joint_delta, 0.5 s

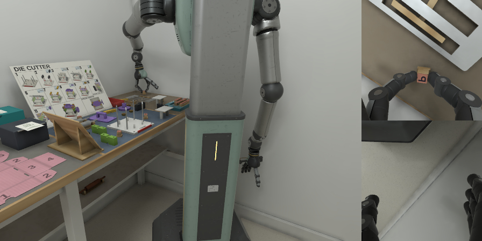R joints -17 10 -2 46 -6 -28 2, 151 -334 434, 1 -5 -100, 99 11 0, 126, tips 0 -75 145, 23 74 147, 0 74 147, -23 74 147. L joints 78 26 -102 35 -71 17 7, 654 318 859, -3 -17 -99, 9 98 -17, 13, tips 0 17 145, 23 -97 134, 0 -13 146, -23 -97 134. Torso joints 815. Base. Camera -960 237 1207, 93 -11 -34, -11 -99 2

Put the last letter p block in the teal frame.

Rt500500500i500500500m500500500r500500500 L530532522560466478518487t500494498i500508505m500507497r500506504 B500500500
